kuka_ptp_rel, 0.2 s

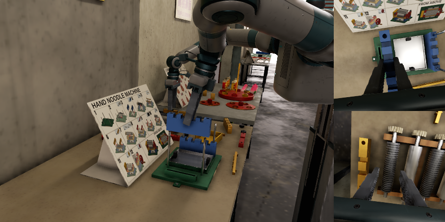R joints 97 60 -123 96 -89 63 48, 577 -458 82, 0 0 -100, 25 97 0, 51. L joints 108 44 -116 141 -106 70 -96, 459 180 209, 22 -5 -97, -25 -97 0, 22. Torso joints 766. Base. Camera 436 1061 483, 11 -96 -27, -99 -12 5

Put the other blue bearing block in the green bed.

R: PTP_REL {A1 -3.57, A2 -1.22, A3 0.03, A4 -1.89, A5 -1.17, A6 -2.98, A7 0.17}
L: PTP_REL {A1 -2.16, A2 0.45, A3 -0.64, A4 -0.30, A5 -2.77, A6 -0.81, A7 0.21}
L: GRIP(0.4)
